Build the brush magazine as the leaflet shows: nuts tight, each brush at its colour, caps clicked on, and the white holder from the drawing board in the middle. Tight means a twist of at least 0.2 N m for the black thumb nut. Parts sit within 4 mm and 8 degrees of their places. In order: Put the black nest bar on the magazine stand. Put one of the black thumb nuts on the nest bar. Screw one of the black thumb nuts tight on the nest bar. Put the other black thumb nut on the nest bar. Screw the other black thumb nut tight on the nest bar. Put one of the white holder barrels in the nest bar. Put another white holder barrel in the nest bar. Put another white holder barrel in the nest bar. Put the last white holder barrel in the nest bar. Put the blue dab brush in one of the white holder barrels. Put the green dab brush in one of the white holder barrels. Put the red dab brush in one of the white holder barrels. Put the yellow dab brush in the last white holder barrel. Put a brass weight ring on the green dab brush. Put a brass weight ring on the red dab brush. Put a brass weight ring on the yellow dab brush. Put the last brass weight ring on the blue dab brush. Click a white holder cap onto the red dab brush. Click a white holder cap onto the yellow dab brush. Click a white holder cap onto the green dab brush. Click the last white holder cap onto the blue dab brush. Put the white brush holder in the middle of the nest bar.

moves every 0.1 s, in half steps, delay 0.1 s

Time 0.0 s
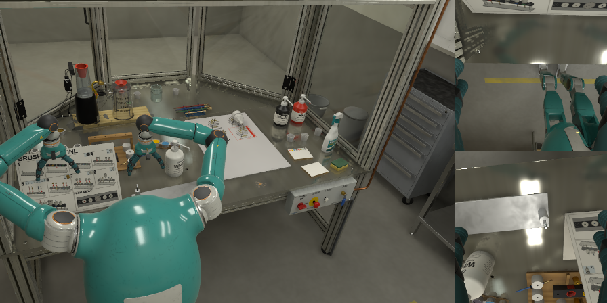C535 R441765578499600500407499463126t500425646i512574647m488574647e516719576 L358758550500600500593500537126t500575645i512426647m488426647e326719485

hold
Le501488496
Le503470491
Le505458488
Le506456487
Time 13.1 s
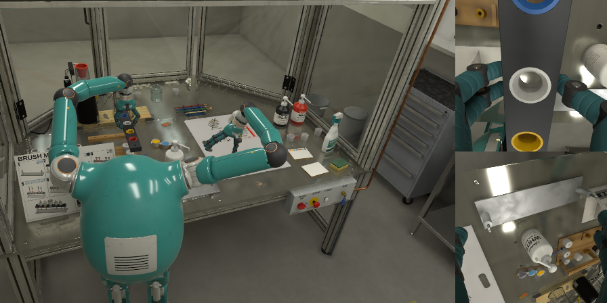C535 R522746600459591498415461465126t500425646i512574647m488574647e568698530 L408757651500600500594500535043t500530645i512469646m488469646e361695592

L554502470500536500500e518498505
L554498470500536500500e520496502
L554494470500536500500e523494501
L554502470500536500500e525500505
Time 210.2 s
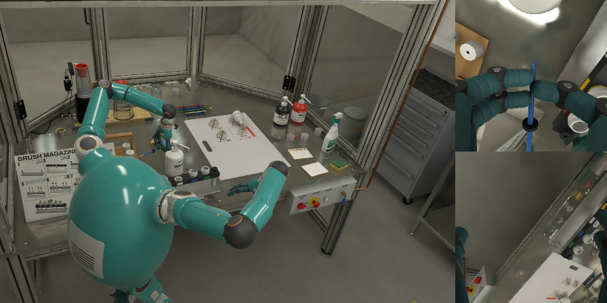C535 R548746516469591527414461533126t500425646i512574647m488574647e534698433 L454775632483598512570520431000t500510629i512494630m488493630e393700631

L550440427500496506500
L551440429502494506500e568458470
L548444432504494505500
L541456445510492505500
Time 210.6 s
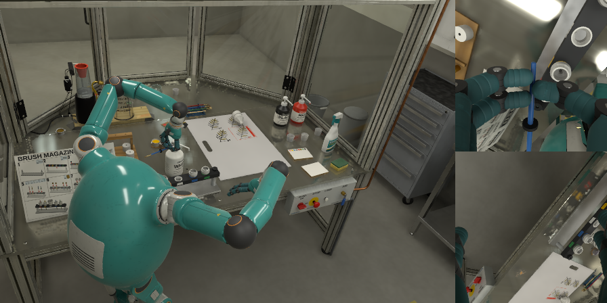C535 R548746516469591527414461533126t500425646i512574647m488574647e534698433 L464761616478597513572524435000t500510629i512494630m488493630e407691625

L533470460516490503500
L526482477523488499500
L520492490528488497500
L516500497532488496500
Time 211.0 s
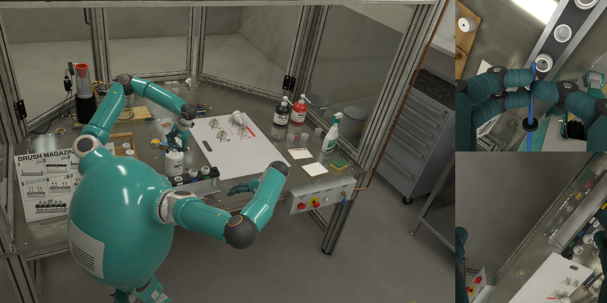C535 R549746516469591527414461533126t500425646i512574647m488574647e534698433 L471755608476594524576534445000t500510629i512494630m488493630e417686618

L515502500534486495500
L515504501534486493500
L515504501534488493500
L515504500534488493500
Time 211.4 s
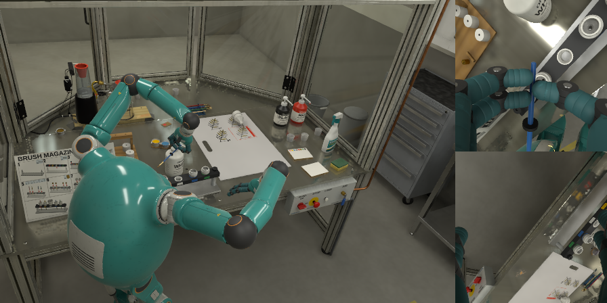C535 R549746516469591527414461533126t500425646i512574647m488574647e534698433 L475756609476586545582542462000t500510629i512494630m488493630e425683612

L515502500535488491500
L515504500535490491500
L515504501534490489500e539490458
L515504501534490489500
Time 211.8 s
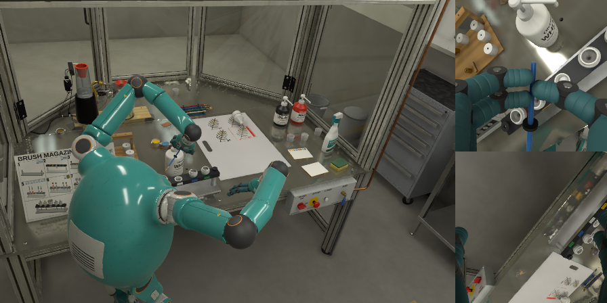C535 R548746516469591527414461533126t500425646i512574647m488574647e534698433 L478756609476573564588545481000t500510629i512494630m488493630e434681604

L515502500534490489500m500503499
L515504500534492487500e540498454
L515504501534492487500e541490437
L513504502534494487500e541496437
